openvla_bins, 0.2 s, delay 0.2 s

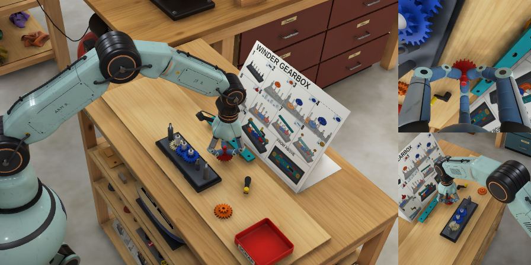R 80 62 1633, -3 72 69, 83 -37 43, 11, tips 0 -15 131, 11 6 131, -12 7 131. Base. Camera 1222, 2 -72 -69

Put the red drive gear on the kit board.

128 132 131 128 128 128 0 128 128 128 128 128 128 128 128 128 128 128 128
